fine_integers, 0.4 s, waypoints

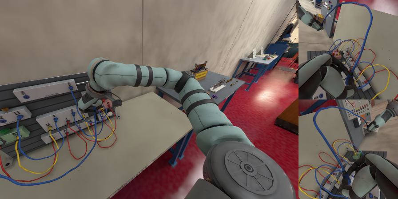R 487 -78 356, 46 -25 -85, 20 96 -17, 3, tips 16 27 91, 15 47 92, 5 37 54. L 487 210 339, 46 25 -85, -21 96 17, 3, tips 16 -28 91, 15 -49 92, 5 -38 54. Base. Head -38 31. Camera 107 -54 637, 64 -52 -57, -61 -79 5
48712,-7770,35626,2069,26140,-2983,307,1565,2660,9080,1532,4740,9218,543,3714,5381,48657,21037,33852,-2227,26146,3032,310,1552,-2756,9070,1523,-4852,9180,541,-3801,5355,0,0,0,-6564,5413

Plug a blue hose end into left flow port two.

48428,-8044,35721,2161,26145,-2969,17,1617,3121,8921,1599,4333,9011,542,3739,5353,48377,20758,34024,-2267,26127,3069,0,1587,-3116,8933,1569,-4457,8981,541,-3702,5460,1139,776,1,-6564,5413
